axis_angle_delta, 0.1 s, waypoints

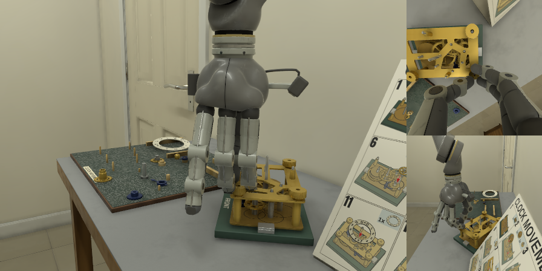R 529 -24 92, 0 1 -100, -67 -75 -1, 4, tips 0 -12 171, 30 1 175, 0 15 177, -30 98 175. Base. Camera 267 -438 267, 45 86 -22, 89 -46 1

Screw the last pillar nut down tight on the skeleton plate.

position: -0.1 -0.2 0.0; rotation: -0.02 0.04 1.00 9.4; gripper: 2.5; thumb: 0.0 -1.5 0.3; index: 0.0 2.0 0.2; middle: 0.0 1.0 0.0; ring: 0.0 1.2 -0.6
base: 0.0 0.0 -0.1
